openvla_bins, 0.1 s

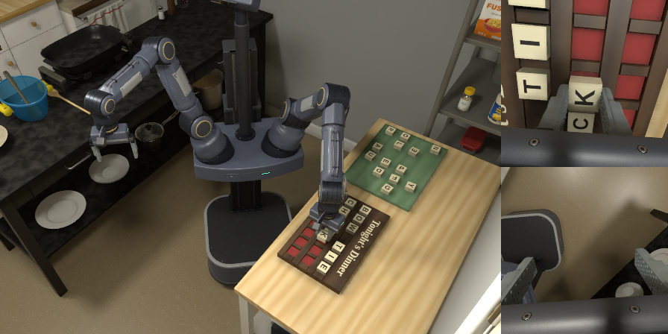R -447 -38 1491, 2 69 72, -99 10 -7, 110. L 255 234 1543, 1 70 72, -80 -43 43, 33. Base. Camera 1338, -2 -69 -72

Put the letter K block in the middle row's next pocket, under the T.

128 128 128 128 128 128 255 129 131 131 128 128 128 56 128 128 128
